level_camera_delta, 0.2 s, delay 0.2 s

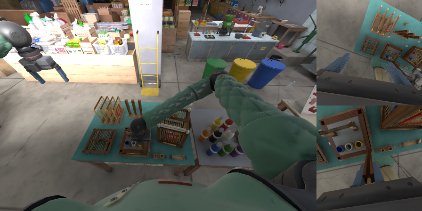R -100 697 277, 0 100 0, 100 0 -4, 22. L -554 341 471, 0 100 0, 99 0 12, 110. Base. Head -7 49. Camera 1680, 0 76 65, 100 0 0

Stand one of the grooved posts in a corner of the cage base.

R500511500500500500478 L500500500500500500500 B500500500 E501500
